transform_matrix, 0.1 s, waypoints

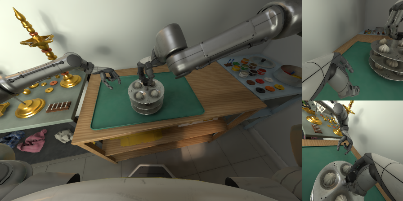R 523 34 207, -1 0 -100, 75 66 0, 23, tips 15 30 134, 26 71 135, 6 70 134, -11 47 60. L 605 237 107, -30 -40 -87, -81 59 0, 28, tips 14 -20 134, 16 -81 135, 7 -47 80, -11 -43 71. Camera 133 2 536, 63 1 -78, 2 -100 0
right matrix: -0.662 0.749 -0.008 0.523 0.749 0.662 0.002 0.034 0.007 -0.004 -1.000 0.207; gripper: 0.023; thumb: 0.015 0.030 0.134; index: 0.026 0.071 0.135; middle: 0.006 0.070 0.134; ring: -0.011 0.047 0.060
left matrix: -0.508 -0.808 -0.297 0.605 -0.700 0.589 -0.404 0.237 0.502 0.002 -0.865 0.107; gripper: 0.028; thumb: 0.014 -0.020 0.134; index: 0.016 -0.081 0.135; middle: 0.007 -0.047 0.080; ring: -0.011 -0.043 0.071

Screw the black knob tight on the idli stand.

right matrix: 0.123 0.992 0.003 0.524 0.992 -0.123 -0.003 0.036 -0.003 0.003 -1.000 0.208; gripper: 0.009; thumb: 0.015 0.049 0.128; index: 0.024 0.061 0.132; middle: 0.007 0.063 0.132
left matrix: -0.508 -0.811 -0.291 0.605 -0.702 0.586 -0.406 0.237 0.499 -0.002 -0.866 0.107; thumb: 0.014 -0.021 0.134; ring: -0.011 -0.043 0.070
